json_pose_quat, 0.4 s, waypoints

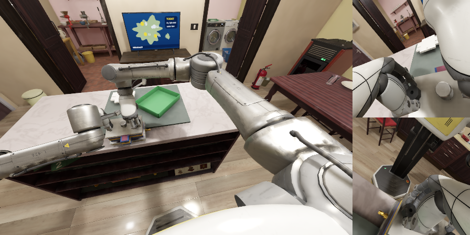R 579 37 122, 15 -1 -99, -98 13 -15, 27, tips 15 29 134, 26 72 135, 6 71 135, -11 47 60. L 596 173 123, 15 -2 -99, -94 -31 -13, 27, tips 15 -28 134, 26 -72 135, 6 -71 135, -11 -47 60. Base. Head -19 46. Camera 134 -24 570, 66 -22 -72, -32 -95 0
{"right": {"position": [0.579, 0.037, 0.122], "rotation": [0.051, -0.658, 0.749, -0.054], "gripper": 0.027, "thumb": [0.015, 0.029, 0.134], "index": [0.026, 0.072, 0.135], "middle": [0.006, 0.071, 0.135], "ring": [-0.011, 0.047, 0.060]}, "left": {"position": [0.596, 0.173, 0.123], "rotation": [0.034, -0.808, 0.585, -0.068], "gripper": 0.027, "thumb": [0.015, -0.028, 0.134], "index": [0.026, -0.072, 0.135], "middle": [0.006, -0.071, 0.135], "ring": [-0.011, -0.047, 0.060]}, "base": [0.000, 0.000, 0.000], "head": [-0.325, 0.798]}

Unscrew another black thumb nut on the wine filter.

{"right": {"position": [0.578, 0.036, 0.123], "rotation": [0.051, -0.640, 0.764, -0.053], "gripper": 0.030, "thumb": [0.015, 0.027, 0.134], "index": [0.026, 0.074, 0.135], "middle": [0.006, 0.073, 0.135]}, "left": {"position": [0.596, 0.172, 0.122], "rotation": [0.037, -0.791, 0.607, -0.067], "gripper": 0.030, "thumb": [0.015, -0.026, 0.134], "index": [0.026, -0.074, 0.135]}, "head": [-0.324, 0.798]}
